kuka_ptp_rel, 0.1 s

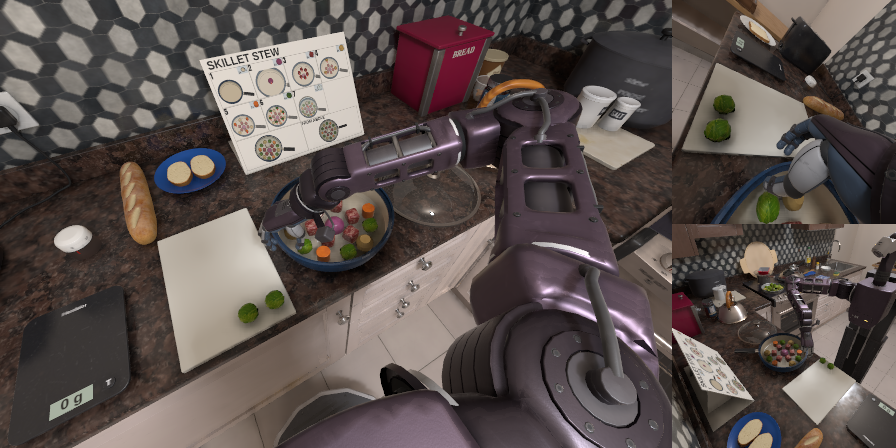R joints 95 57 -110 125 71 -40 18, 424 -100 94, 0 0 -100, 56 83 0, 37, tips 13 14 105, 20 64 106, 6 64 105, -8 34 55, -18 33 49. Torso joints 728. Base. Camera 116 -40 539, 54 -30 -79, -50 -87 0

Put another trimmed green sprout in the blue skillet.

PTP_REL {A1 -1.53, A2 -2.91, A3 1.26, A4 2.11, A5 -4.53, A6 -2.33, A7 6.00}
GRIP(37.3)
